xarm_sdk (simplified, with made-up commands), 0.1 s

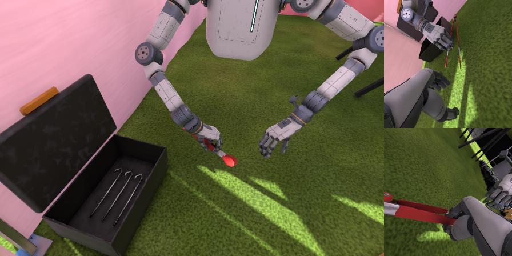R 306 -36 110, 10 7 -99, -61 79 0, 0, tips 14 40 123, 22 48 125, 4 60 124, -12 67 121, -28 53 109. L 298 208 158, 25 8 -97, -35 94 -1, 57, tips 15 -10 124, 21 -83 125, 4 -83 126, -12 -83 122, -28 -85 109. Camera 905 53 760, -72 -19 -67, -26 96 1
right.set_servo_cartesian([306.0, -36.0, 109.8, 180.0, 7.0, -142.6])
right.set_gripper_position(0)
right.move_thumb(13.9, 40.3, 122.5)
right.move_index(21.8, 48.2, 124.8)
right.move_middle(4.0, 60.3, 123.5)
right.move_ring(-12.3, 67.5, 121.0)
right.move_little(-27.8, 53.0, 109.2)
left.set_servo_cartesian([298.1, 207.7, 157.6, -179.5, 15.1, -159.4])
left.set_gripper_position(509)
left.move_thumb(15.2, -10.4, 124.1)
left.move_index(20.9, -83.0, 124.9)
left.move_middle(3.8, -82.8, 125.7)
left.move_ring(-12.5, -82.8, 122.0)
left.move_little(-27.9, -84.9, 109.4)

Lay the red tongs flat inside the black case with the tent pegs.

right.set_servo_cartesian([307.0, -34.8, 109.8, 180.0, 7.0, -143.6])
right.move_thumb(16.1, 49.8, 119.9)
right.move_index(20.5, 41.9, 122.3)
right.move_middle(3.9, 60.7, 123.8)
right.move_ring(-12.3, 66.9, 121.0)
right.move_little(-27.8, 52.9, 109.2)
left.set_gripper_position(507)
left.move_thumb(15.1, -10.7, 124.1)
left.move_index(21.0, -82.8, 124.9)
left.move_middle(3.8, -82.9, 125.8)
left.move_ring(-12.5, -83.0, 122.0)
left.move_little(-27.5, -84.6, 109.2)
